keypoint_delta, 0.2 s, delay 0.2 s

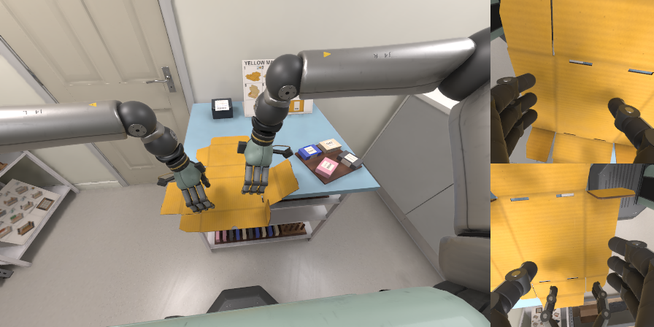R 15 417 324, -19 98 -9, 10 -7 -99, 79, tips 0 -49 145, 23 47 147, 0 47 147, -23 48 147. L -134 488 307, 33 94 -8, -10 12 99, 80, tips 0 50 145, 23 -48 146, 0 -48 147, -23 -48 147. Base. Head -6 47. Camera 550, 0 73 68, 100 0 0

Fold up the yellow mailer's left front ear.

R456562515539499512537510520t500500500i500500500m500501501r500500500 L421496429550483484547469496t500499500i500500500m500500500r500500501 B500500500
